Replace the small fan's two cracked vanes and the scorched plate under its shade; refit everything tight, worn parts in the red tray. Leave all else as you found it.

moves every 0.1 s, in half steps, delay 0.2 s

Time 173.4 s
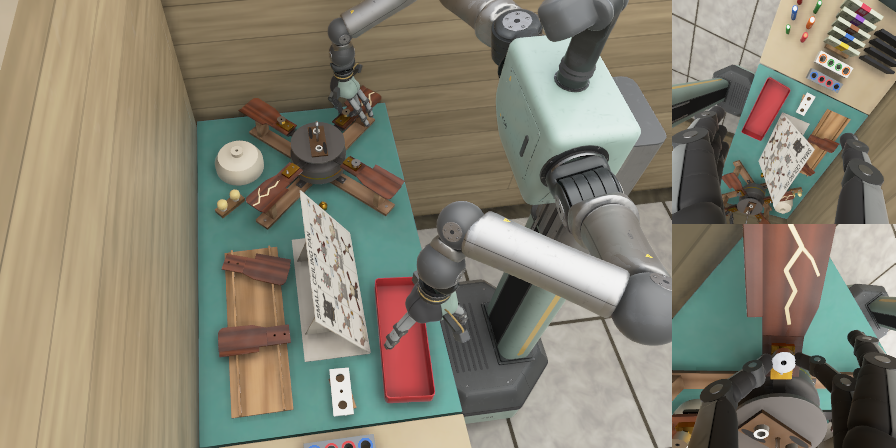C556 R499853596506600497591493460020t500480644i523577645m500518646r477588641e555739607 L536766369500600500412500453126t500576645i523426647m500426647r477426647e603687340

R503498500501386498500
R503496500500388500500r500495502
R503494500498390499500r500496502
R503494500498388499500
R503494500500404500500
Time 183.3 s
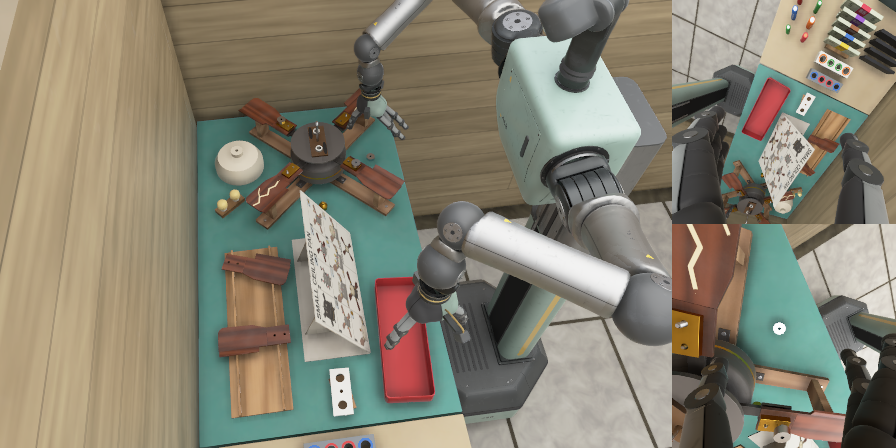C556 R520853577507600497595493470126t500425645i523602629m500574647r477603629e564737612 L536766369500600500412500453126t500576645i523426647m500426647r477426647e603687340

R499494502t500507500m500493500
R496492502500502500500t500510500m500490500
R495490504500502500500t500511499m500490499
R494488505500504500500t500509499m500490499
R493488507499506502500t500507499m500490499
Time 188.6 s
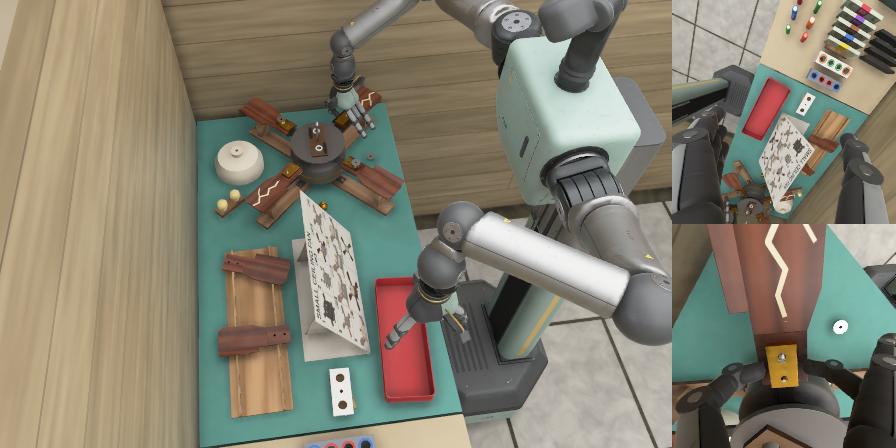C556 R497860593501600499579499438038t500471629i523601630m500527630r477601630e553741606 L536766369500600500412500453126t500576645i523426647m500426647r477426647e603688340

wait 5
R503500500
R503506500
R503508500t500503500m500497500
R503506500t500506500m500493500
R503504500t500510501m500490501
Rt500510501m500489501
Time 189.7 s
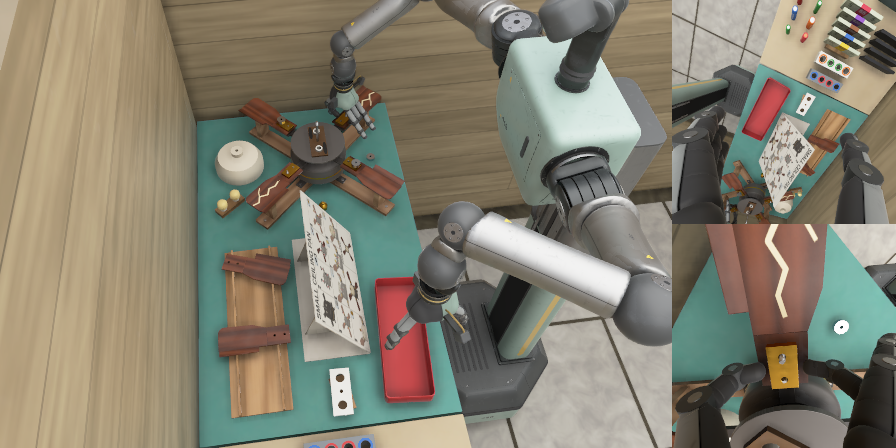C556 R497860593501600499579499438036t500472628i523601630m500526630r477601630e553741606 L536766368500600500412500453126t500576645i523426647m500426647r477426647e603688340

Rt500506501m500499501
Rt500498499i500501499m500496498r500500499
Rt500501497i500498502m500491495r500498502
R504504501t500503497i500494505m500486493r500495504
Ri500492506m500488494r500494505
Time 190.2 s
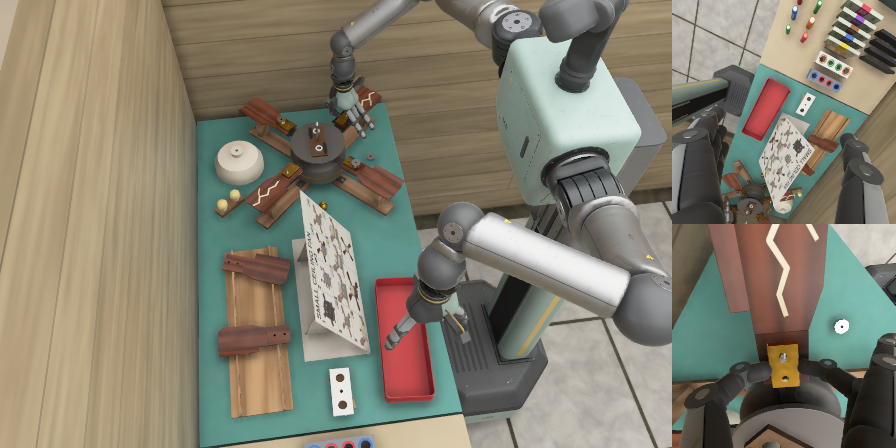C556 R497860593501600499579499438026t500477629i523601631m500521630r477600632e553741606 L536766368500600500412500453126t500576645i523426647m500426647r477426647e603688340

Rt500507498i500492506m500487495r500493505
R504504501i500493505r500493505
Ri500493504
Ri500494504r500495503
Ri500495503r500496503
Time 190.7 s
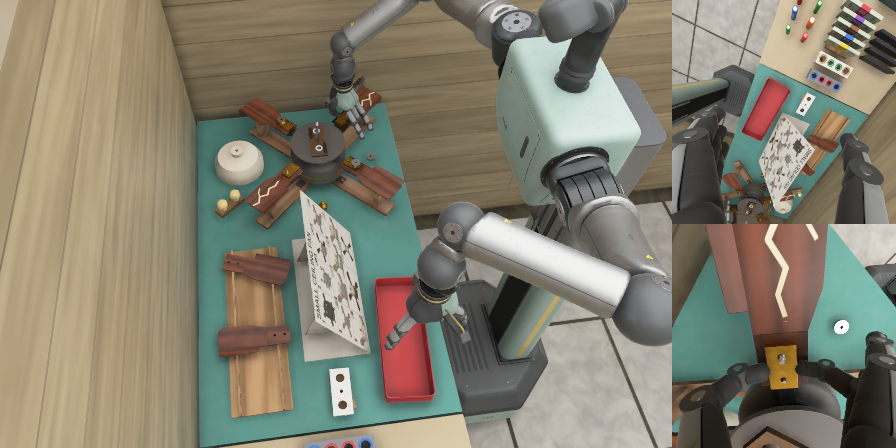C556 R497861593501600499579499438024t500477628i523591639m500519629r477591639e553741606 L536766368500600500412500453126t500576645i523426647m500426647r477426647e603688340

Ri500495503r500496502
hold
hold
R503500500r500497501
R504494501r500496502
R503488502498500499500i500499500r500495502
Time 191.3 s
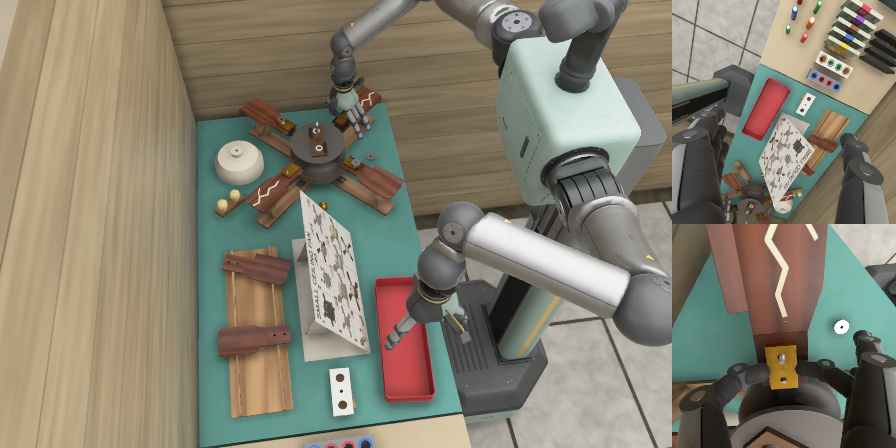C556 R497861593501600499579499438024t500477628i523583643m500519629r477585642e553741606 L536766368500600500412500453126t500576645i523426647m500426647r477426647e603688340

R502482501
R501476498t500508497i500499500r500496502
R503470500i500497501m500487494r500498501
R503472500
R505478496500498500500
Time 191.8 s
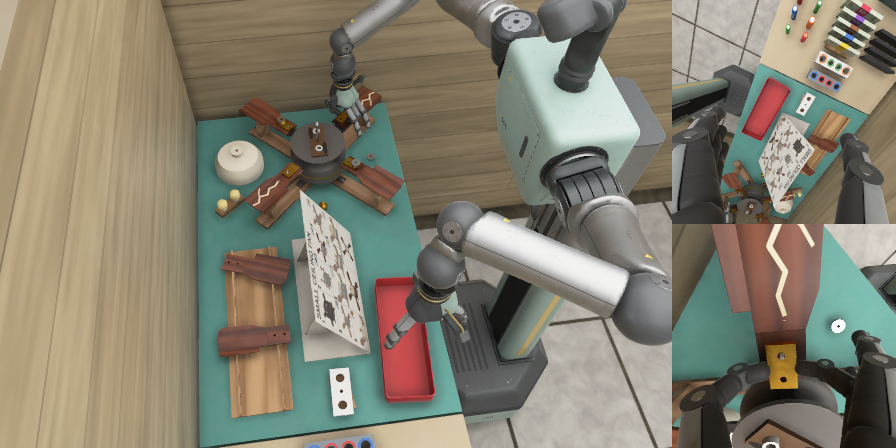C556 R497857593501600499579498438024t500477629i523581644m500519630r477579645e555739607 L536766369500600500412500453126t500576645i523426647m500426647r477426647e603688340

R513482485500494500500
R524486473500490497500
R539490459498482496500
R554496445496476495500
R568506433496470495500
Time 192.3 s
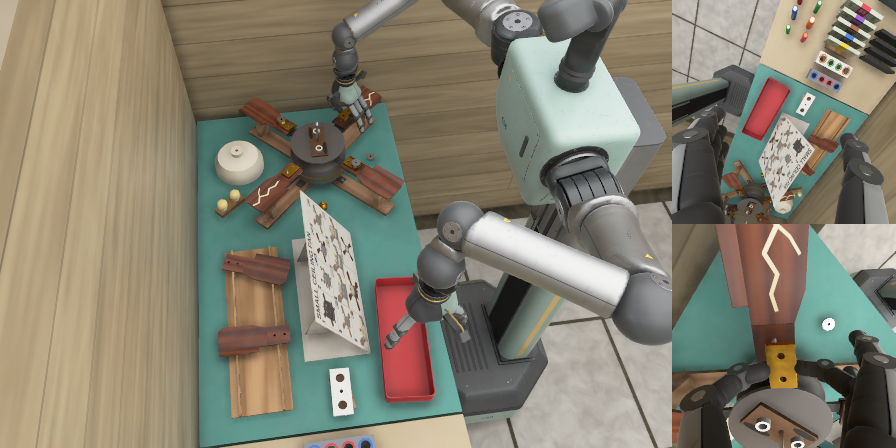C556 R501852589502600499582497443024t500477629i523579645m500518630r477578645e558738609 L536766369500600500412500453126t500576645i523426647m500426647r477426647e603688340

R575518423496466495500
R576534422497466493500
R571550425497468493500
R558566440496474495500e465526477
R544578456498482496500
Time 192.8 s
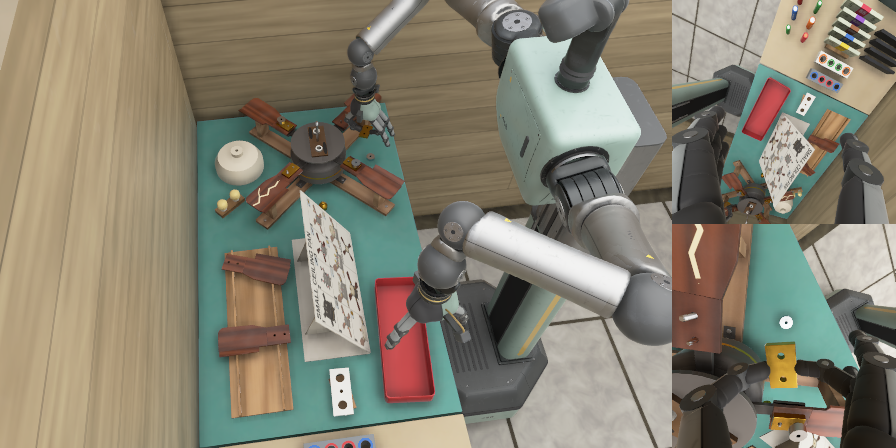C556 R517856573507600498594492466024t500477629i523579645m500518630r477578645e559739609 L536766369500600500412500453126t500576645i523426647m500426647r477426647e603688340

R527580473500488497500
R517580487
R508568496499498502500
R503554500
R500536500
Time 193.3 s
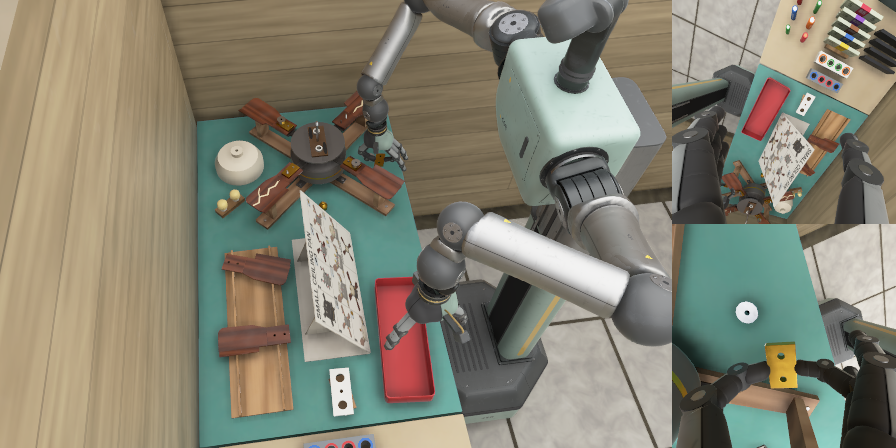C556 R527879562512599498598488482024t500477629i523579645m500518630r477578645e549751601 L536766368500600500412500453126t500576645i523426647m500426647r477426647e603688340

R501520498500500500500
R502508501
hold
hold
R503498500
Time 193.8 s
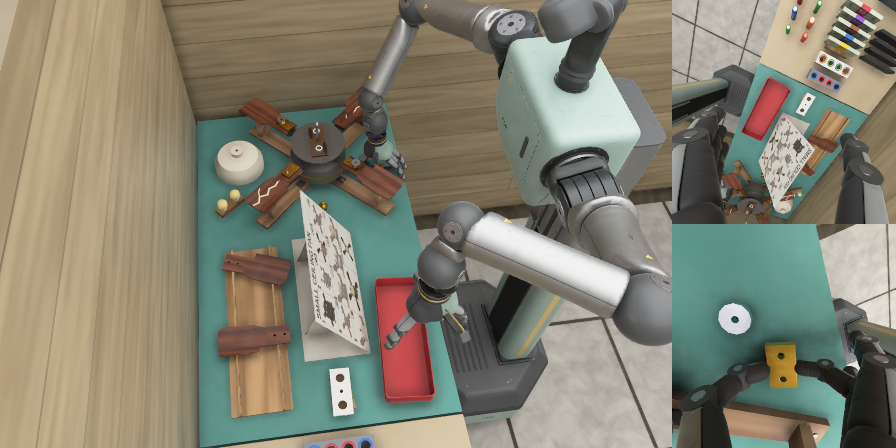C556 R527887562511599498598488482024t500477629i523579645m500518630r477578645e547755599 L536766369500600500412500453126t500576645i523426647m500426647r477426647e603688340

hold
R503500500504500501500
R503502500507498500500
R503504500506498499500
R503504500
R503502500
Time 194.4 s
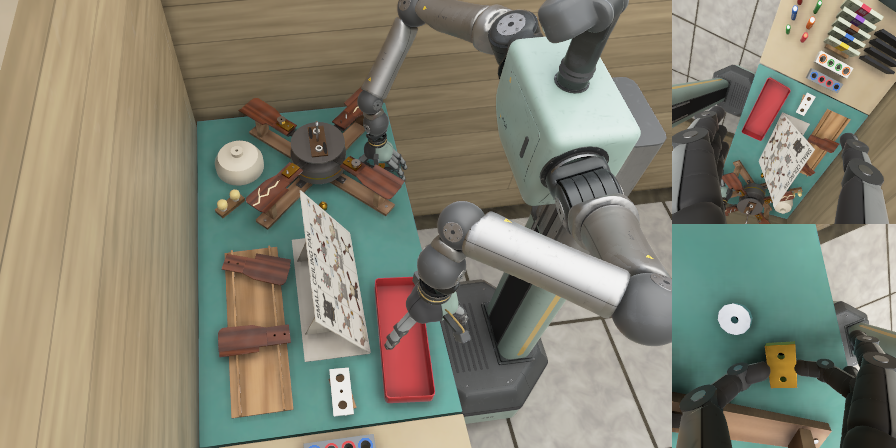C556 R528887562511599501598489482024t500477629i523579645m500518630r477578645e546756597 L536766369500600500412500453126t500576645i523426647m500426647r477426647e603688340

R503500500
R503502500
R503504500
R500504500
R500504500
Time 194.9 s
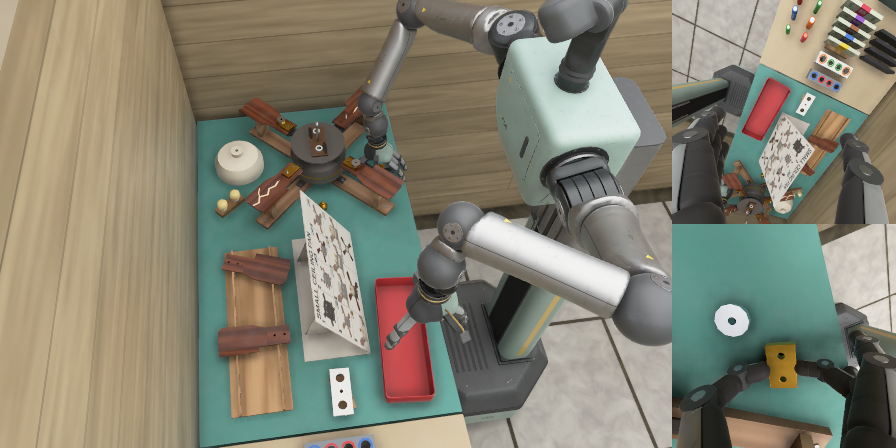C556 R528889561512599501598489482024t500477629i523579645m500518630r477578645e546756597 L536766369500600500412500453126t500576645i523426647m500426647r477426647e603688340

R502504501
R502504501
R503506500
R503498500
hold
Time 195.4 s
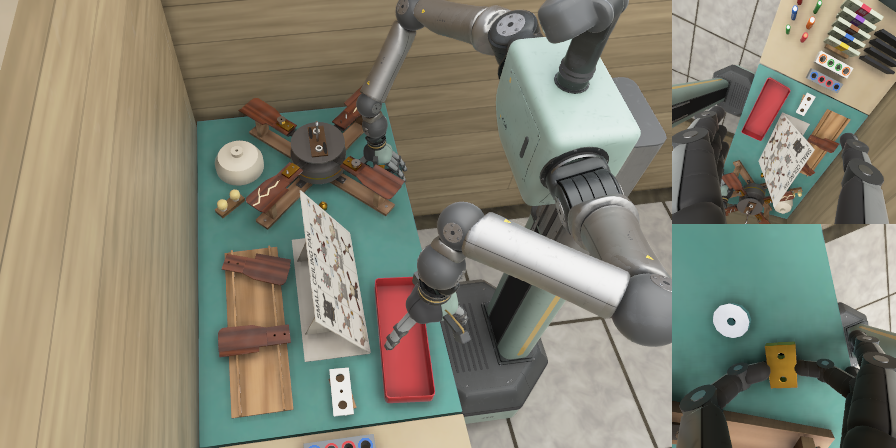C556 R528890561512599501598488483024t500477629i523579645m500518630r477580644e545757596 L536766368500600500412500453126t500576645i523426647m500426647r477426647e603688340

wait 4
Rt500505498m500492497
Rt500501499m500498499r500499500
R502498501t500499500m500501500r500500501
Rr500500501
Rt500499500r500499500
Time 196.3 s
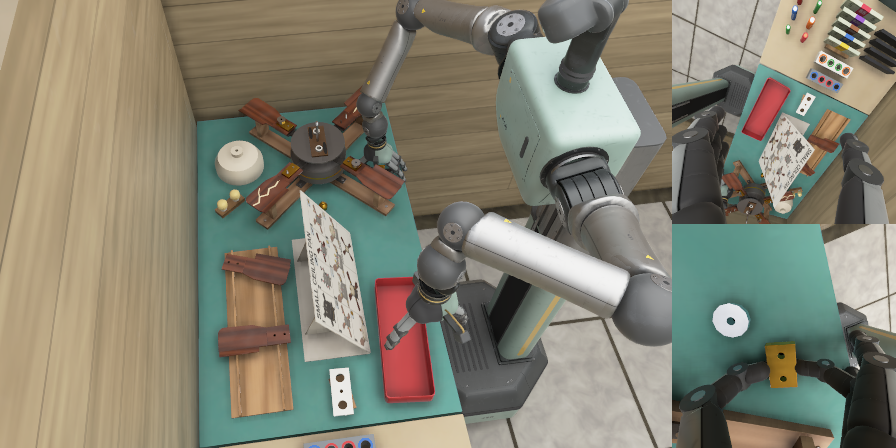C556 R528889561512599501598488482026t500476629i523579645m500520631r477580644e546757596 L536766369500600500412500453126t500576645i523426647m500426647r477426647e603688340

Rt500499500m500501500r500501499
Rt500496500m500503500
Rt500495500i500510495m500507500r500510494
Rt500497500i500514492r500513493
Ri500514492r500516490
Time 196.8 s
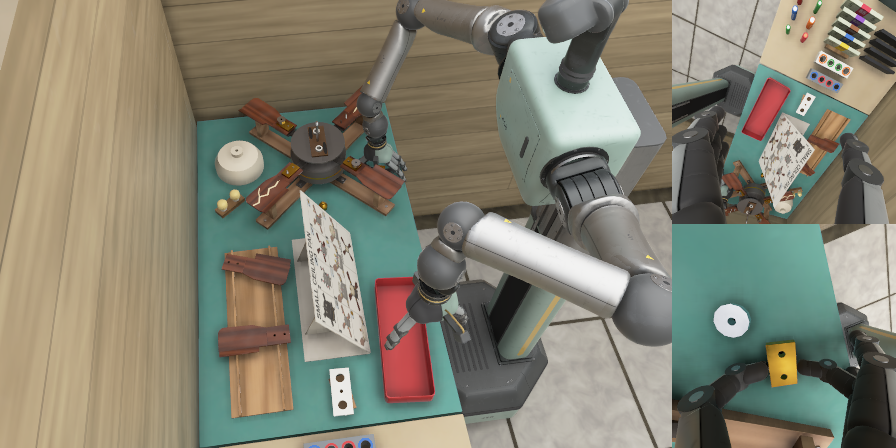C556 R528889562512599501598489482032t500473629i523581644m500523631r477582643e546757596 L536766368500600500412500453126t500576645i523426647m500426647r477426647e603688340

Ri500513491r500513491
Ri500511492r500509493
hold
Ri500504496r500503497
Ri500502498
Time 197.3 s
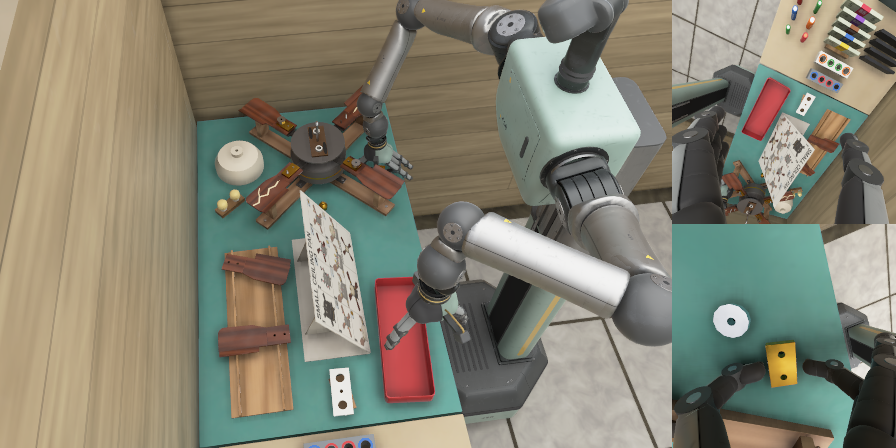C556 R528889561512599501598489482038t500471629i523601631m500527631r477601631e546757596 L536766369500600500412500453126t500576645i523426647m500426647r477426647e603688340

hold
Rr500503497
R503496500r500503497
R503488500
R502476501
R500458500r500503498
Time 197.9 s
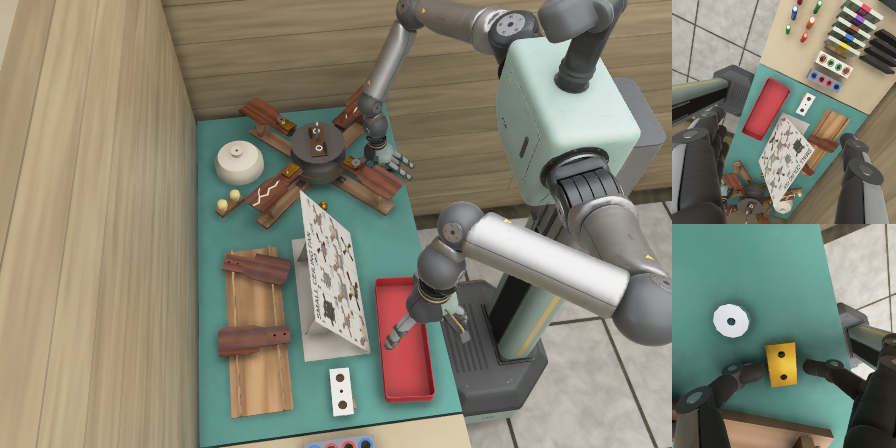C556 R528889561512599501598489482038t500471629i523602629m500527631r477600632e546757597 L536766369500600500412500453126t500576645i523426647m500426647r477426647e603688340

R501442498
R501426498r500503497
R500414497500502500500
R485408489500504500500
R468412479500508500500
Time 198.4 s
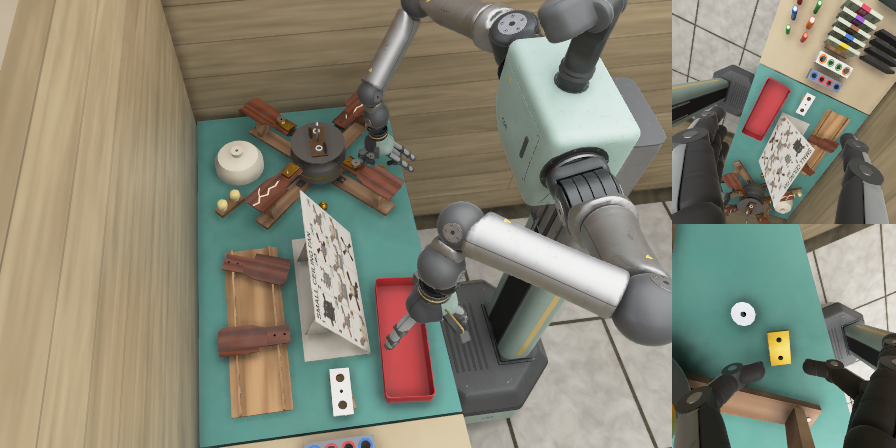C556 R527874561511599501598489482038t500471629i523602629m500527631r477602630e551747603 L536766369500600500412500453126t500576645i523426647m500426647r477426647e603688340

R444418465499512502500
R426430456500516503500e455478473
R409446452500518503500e440480460
R396462452502520504500
R393480457502522504500
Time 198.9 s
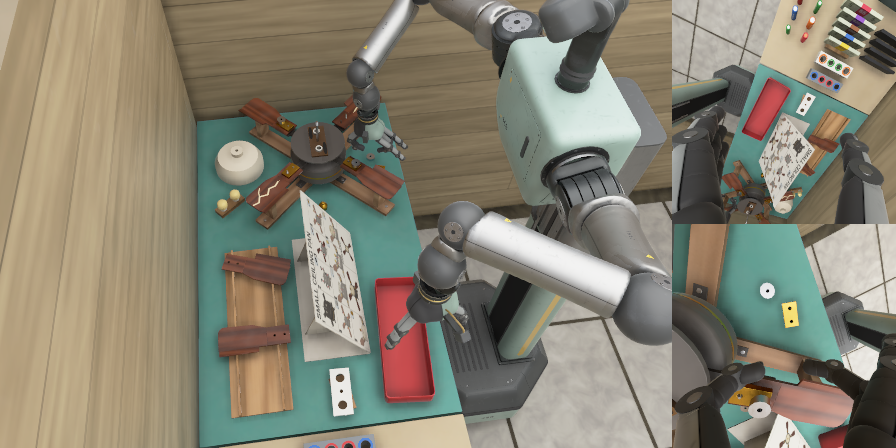C556 R516854555510600500596491474038t500471629i523602629m500527631r477603629e548741602 L536766369500600500412500453126t500576645i523426647m500426647r477426647e603688340

R392492462501522506500
R390498468501522506500
R389502477501522506500
R387502483500520507500
R391502488501520506500
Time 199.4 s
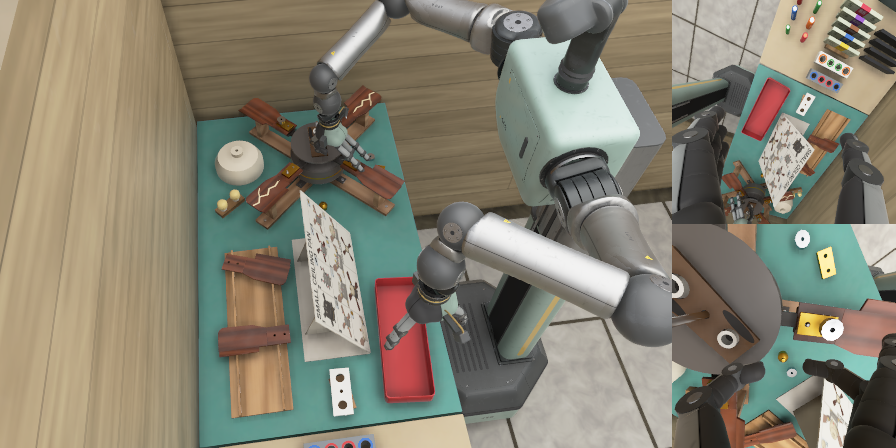C556 R483849542506600499588494453038t500471629i523602629m500527631r477603629e528742582 L536766368500600500412500453126t500576645i523426647m500426647r477426647e604688340

R403502492501518506500
R424502497501514506500
R450500504502510504500
R473498503
R490500503500502503500
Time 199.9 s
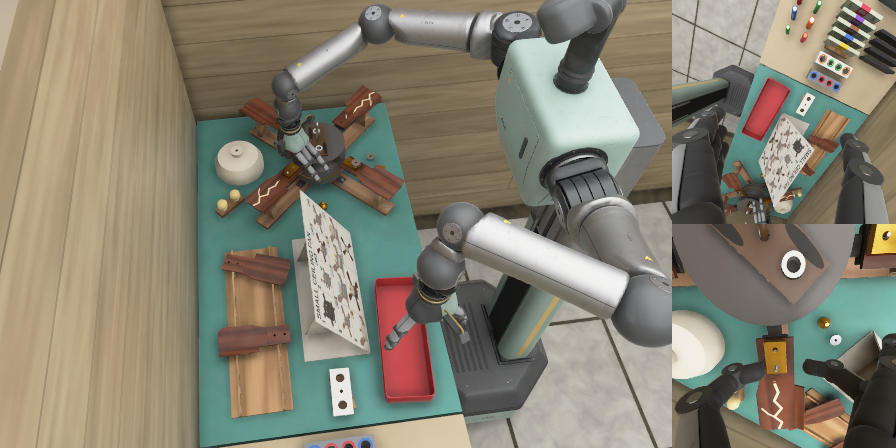C556 R459850539503600498580497440038t500471629i523602629m500527631r477603629e519745565 L536766368500600500412500453126t500576645i523426647m500426647r477426647e604688340

hold
hold
R502498501
hold
R506502499
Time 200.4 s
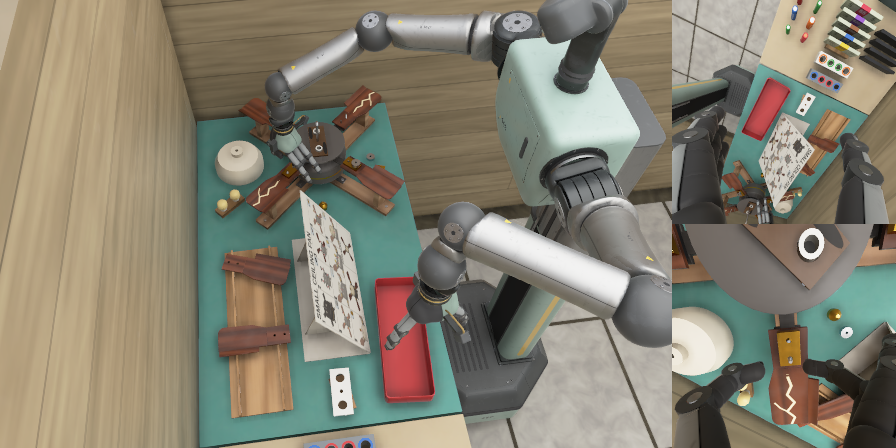C556 R455850540501600499579498438038t500471629i523602629m500527631r477603629e518746561 L536766368500600500412500453126t500576645i523426647m500426647r477426647e604688340

R511514495
R515524493
R512530494
R504528498
R502522501
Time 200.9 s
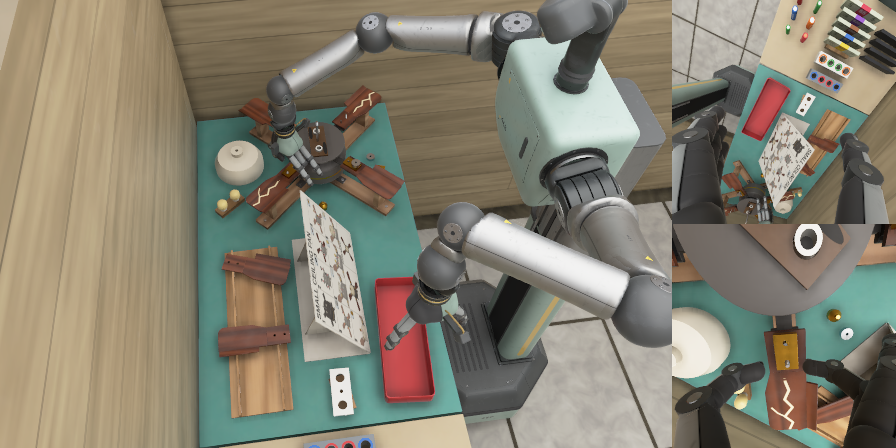C556 R457854539502600499579498438038t500471629i523602629m500527631r477603629e518748561 L536766368500600500412500453126t500576645i523426647m500426647r477426647e604688340

R503512502
hold
R503500500
hold
hold
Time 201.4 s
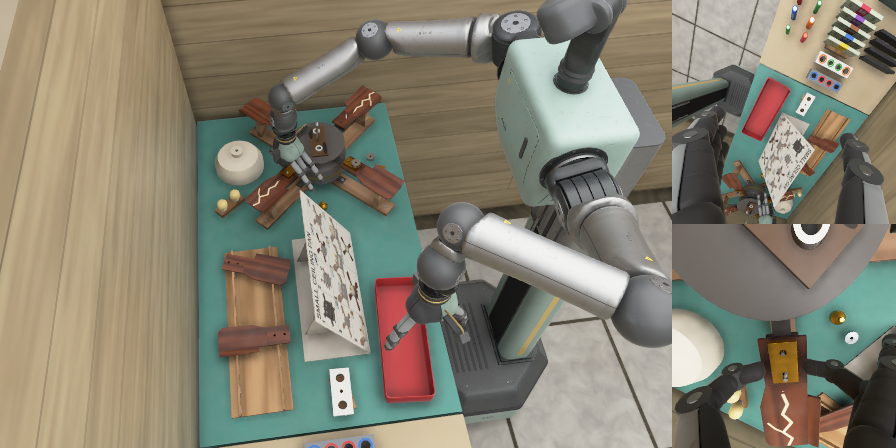C556 R457859538501600499578498438038t500471629i523602629m500527631r477603629e518751559 L536766368500600500412500453126t500576645i523426647m500426647r477426647e604688340

hold
R503500502
R503502502
R503504502
R504504501
R504504501
hold
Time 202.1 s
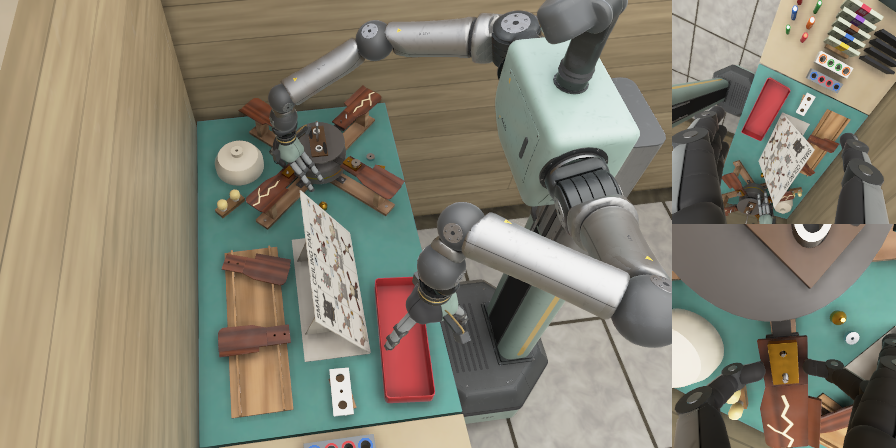C556 R457859538501600499579498438038t500471629i523602629m500527631r477603629e518751559 L536766368500600500412500453126t500576645i523426647m500426647r477426647e604688340

R502502501
R502504501
R504504501
R504498501
hold
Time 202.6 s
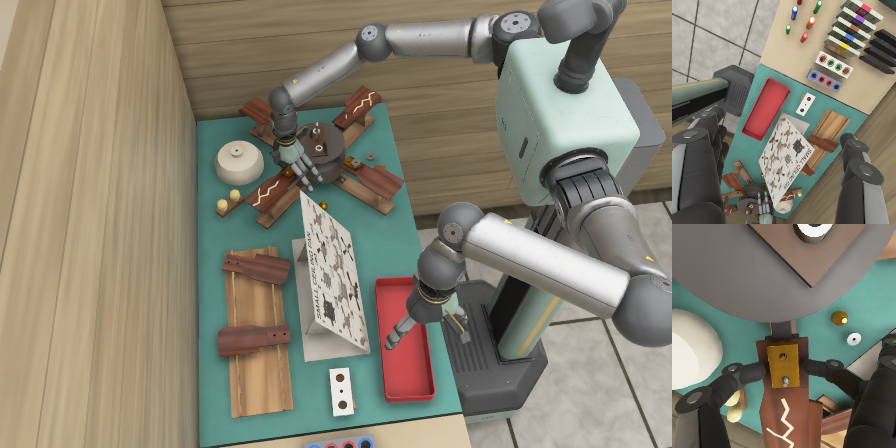C556 R457861538501600499579498438038t500471629i523602629m500527630r477603629e518752558 L536766368500600500412500453126t500576645i523426647m500426647r477426647e604688340

R502498501
hold
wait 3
R503502502
R503508502502498501500t500501500m500499500
R504508501t500505500m500496500
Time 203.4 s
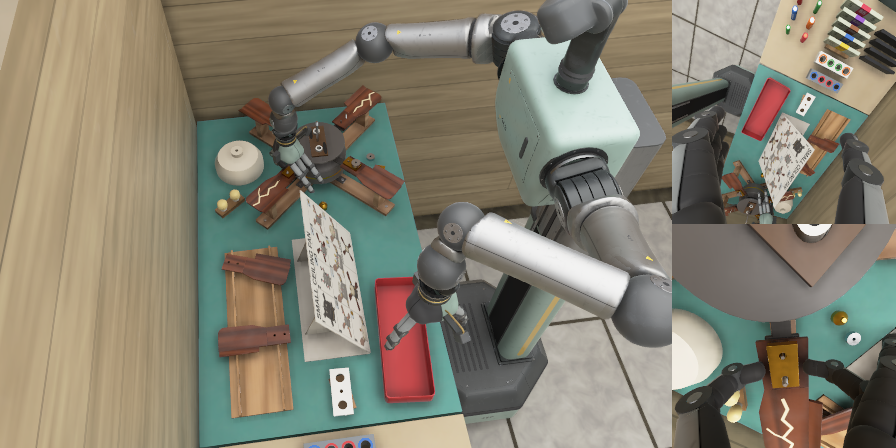C556 R456861538501600499579498438038t500471629i523602629m500527630r477603629e518752558 L536766368500600500412500453126t500576645i523426647m500426647r477426647e604688340

Rt500508501m500492501
R503506502t500511501m500489501
Rm500489501
Rt500497500m500499500
R506506502t500499498i500497503m500494497r500497503
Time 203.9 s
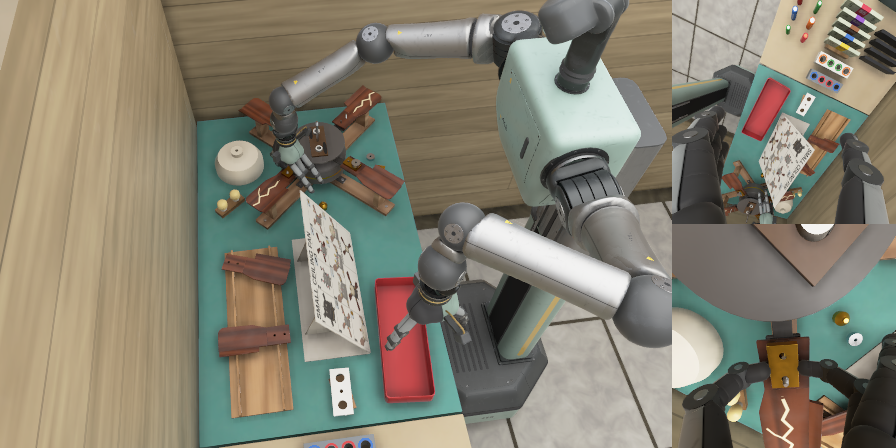C556 R456861538501600500579499439025t500478629i523602629m500521631r477603629e518752558 L536766368500600501412500453126t500576645i523426647m500426647r477426647e603688340

Rt500502497i500494505m500490495r500494505
Rt500505497i500494505m500489494r500494505
Rt500508498i500494505m500487495r500494505
Ri500494505r500494505
Ri500494505r500493505
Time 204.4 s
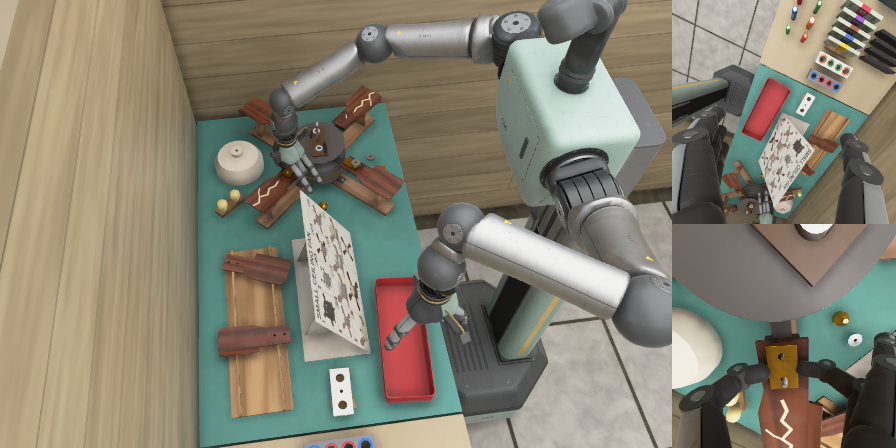C556 R456861538501600500579499439025t500477627i523597634m500519629r477597633e518752558 L536766368500600501412500453126t500576645i523426647m500426647r477426647e604688340

Ri500494504r500493505
R503504502
Ri500497502r500495503
Ri500496503
hold
Ri500499501r500497502
